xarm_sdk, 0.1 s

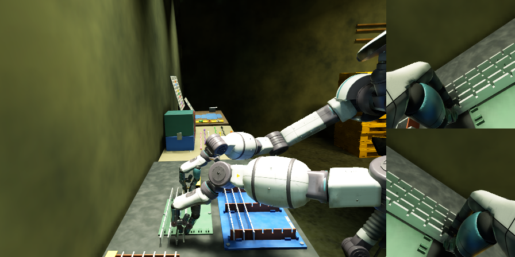R 942 -30 35, 11 -1 -99, 99 0 11, 0, tips 22 50 152, 25 67 154, 8 54 88. L 942 294 35, 12 0 -99, -99 0 -12, 0, tips 22 -50 153, 25 -67 154, 9 -53 88. Base. Camera 869 1078 558, 3 -98 -20, -100 -3 -4
right.set_servo_cartesian([941.8, -29.9, 34.7, 173.6, 0.4, 89.8])
right.set_gripper_position(0)
right.move_thumb(21.9, 50.0, 152.4)
right.move_index(24.8, 67.4, 154.0)
right.move_middle(8.3, 53.8, 88.1)
left.set_servo_cartesian([942.4, 294.1, 34.9, -173.1, 0.1, -90.1])
left.set_gripper_position(0)
left.move_thumb(21.7, -50.0, 152.6)
left.move_index(24.8, -67.3, 154.2)
left.move_middle(8.8, -53.4, 88.4)
base.move(0.0, 0.0, 0.0)

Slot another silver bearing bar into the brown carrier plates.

right.set_servo_cartesian([934.7, -30.1, 69.7, 173.6, 0.4, 89.9])
right.move_thumb(25.8, 83.4, 135.4)
right.move_index(31.7, 34.9, 137.2)
right.move_middle(8.3, 53.8, 85.0)
left.set_servo_cartesian([935.3, 293.8, 69.9, -173.2, 0.1, -90.2])
left.move_thumb(26.7, -85.3, 135.3)
left.move_index(31.6, -33.4, 136.5)
left.move_middle(8.8, -53.4, 85.3)
base.move(-0.1, 0.1, 0.0)
